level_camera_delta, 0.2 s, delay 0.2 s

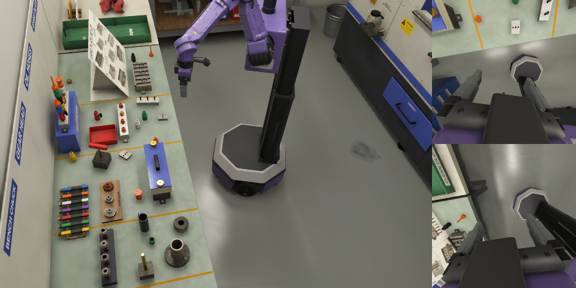R -86 1118 1898, 0 100 0, 97 0 25, 94. L -69 1105 1252, 0 100 0, 11 0 99, 94. Base. Camera 1351, 4 76 64, 100 -6 0

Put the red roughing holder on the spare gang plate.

R499500498500500500500 L501500497500500500500 B500500590
